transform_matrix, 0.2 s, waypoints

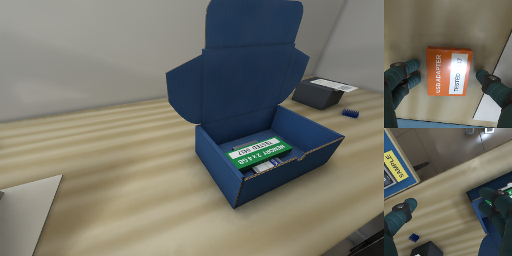R 349 -348 999, 0 1 -100, 1 100 1, 88, tips 0 -53 146, 12 52 147, -12 52 147. L 335 582 818, -3 -2 -100, -86 -50 3, 79, tips 0 49 146, 12 -47 147, -12 -47 146. Base. Head 0 34. Camera 196 0 1047, 82 0 -57, 0 -100 0
right matrix: -1.000 0.005 0.004 0.349 0.005 1.000 0.007 -0.348 -0.004 0.007 -1.000 0.999; gripper: 0.088; thumb: 0.000 -0.053 0.146; index: 0.012 0.052 0.147; middle: -0.012 0.052 0.147
left matrix: 0.503 -0.864 -0.029 0.335 -0.864 -0.502 -0.018 0.582 0.001 0.034 -0.999 0.818; gripper: 0.079; thumb: 0.000 0.049 0.146; index: 0.012 -0.047 0.147; middle: -0.012 -0.047 0.146
base: 0.000 0.000 0.000
head: 0.001 0.601

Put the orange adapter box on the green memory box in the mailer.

right matrix: -1.000 0.005 0.004 0.349 0.005 1.000 0.007 -0.347 -0.004 0.007 -1.000 0.999; thumb: 0.000 -0.053 0.145
left matrix: 0.503 -0.864 -0.032 0.335 -0.864 -0.502 -0.019 0.582 0.000 0.037 -0.999 0.817; gripper: 0.051; thumb: 0.000 0.035 0.146; index: 0.012 -0.033 0.147; middle: -0.012 -0.030 0.147
head: 0.004 0.601
